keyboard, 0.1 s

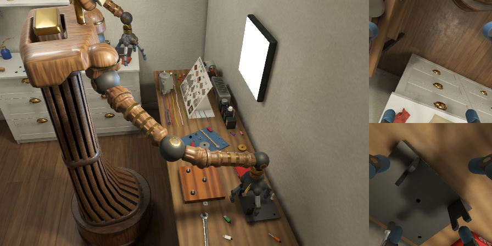R 363 1271 927, -1 100 0, -16 -1 99, 159, tips 0 -91 179, 87 0 179, 0 87 179, -87 0 179. L -370 1039 1978, 0 100 0, -17 0 -99, 195, tips 0 110 179, 110 0 179, 0 -110 179, -110 0 179. Base. Camera 2166, 2 64 77, 100 -2 0

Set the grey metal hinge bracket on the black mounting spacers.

R> f3 x11 thumb 0 3 0 index -2 0 0 ring 2 0 0
